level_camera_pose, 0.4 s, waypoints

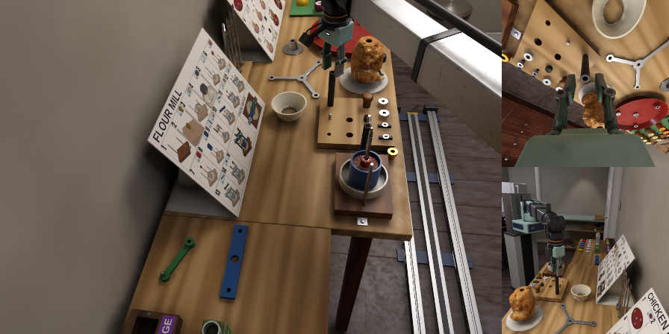R 154 621 857, 0 100 0, -58 0 82, 34. Camera 779, -8 76 64, 99 11 0
R539655464500600500442500582034

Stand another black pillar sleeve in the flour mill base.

R539662464500600500442500582034
